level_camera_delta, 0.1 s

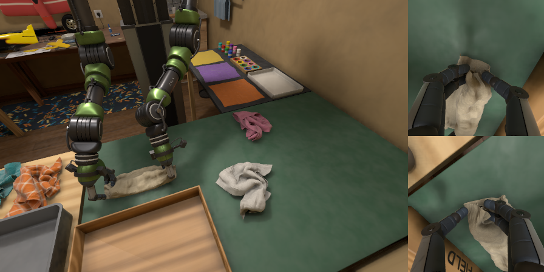R -366 574 331, 0 100 0, 10 0 99, 28, tips 0 -23 145, 12 22 147, -12 22 146. L -152 576 402, 0 100 0, 42 0 -91, 21, tips 0 19 144, 12 -19 146, -12 -19 146. Base. Camera 600, -3 70 72, 100 4 0

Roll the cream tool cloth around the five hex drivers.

R498492499t500500500i500500500m500500500 L502492501500500500501t500500500i500500500m500501499 B500500500
